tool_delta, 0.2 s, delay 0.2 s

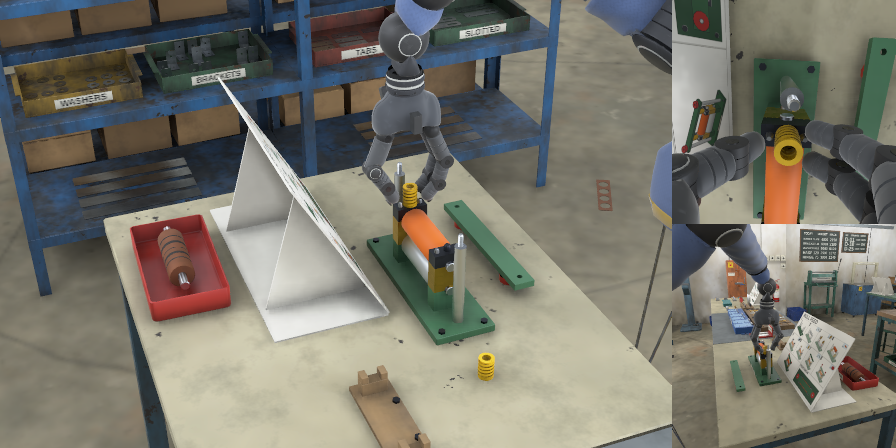R 91 885 1493, 3 100 -2, 94 -2 33, 34, tips 0 -28 177, 15 28 178, -15 28 178. Base. Camera 1034, -2 54 84, 100 3 0

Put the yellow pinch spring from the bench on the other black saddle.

R498501467500500500503t500498500i500501500m500500500 B500500500
